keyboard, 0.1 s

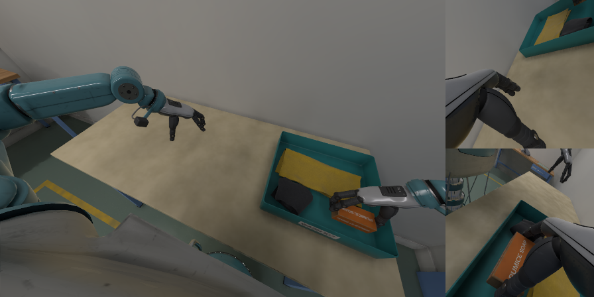R 381 457 124, -10 98 -19, -89 0 45, 95, tips 14 -10 124, 21 102 125, 5 99 125. L -124 372 379, 2 100 1, -90 2 -44, 96, tips 15 10 124, 21 -103 125, 4 -104 126. Base. Head 24 51. Camera 1346, 0 77 63, 100 0 0

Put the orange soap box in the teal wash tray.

R> f11 x15
